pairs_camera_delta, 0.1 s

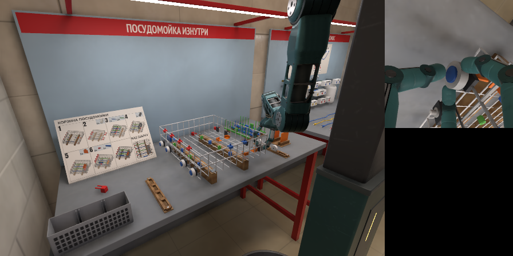R 366 90 963, -26 95 16, -82 -13 -56, 26, tips 0 -13 147, 22 13 152, -23 13 152. Base. Camera 505, -4 -94 -34

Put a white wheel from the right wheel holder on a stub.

position x=-2 y=+0 z=-1 grip=-15 thumb thumb_x=+0 thumb_y=+0 thumb_z=+0 index index_x=-17 index_y=-9 index_z=-8 middle middle_x=+16 middle_y=-9 middle_z=-7
